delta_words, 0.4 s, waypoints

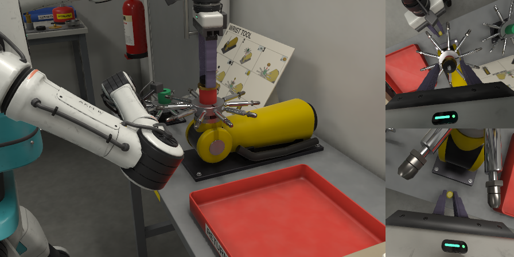R -86 549 914, 34 91 22, 54 0 -84, 20. L 28 333 971, 0 100 0, -17 0 98, 66. Camera 581, -1 44 90, 100 3 0

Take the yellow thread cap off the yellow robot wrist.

R left 2 down 14 away 5 tipaway 0 close 20 L up 1 tipaway 0 close 1
